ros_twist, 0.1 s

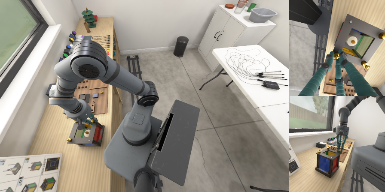R 363 50 176, -1 -1 -100, 2 100 -1, 20. Base. Camera -30 107 838, 23 -48 -85, -90 -43 0

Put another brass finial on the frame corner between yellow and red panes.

twist: {linear: {x: 0.000, y: 0.000, z: 0.000}, angular: {x: 0.00, y: 0.00, z: -2.07}}
gripper: {position: 0.000}
cmd_vel: {linear: {x: 0.000, y: 0.000}, angular: {z: 0.00}}
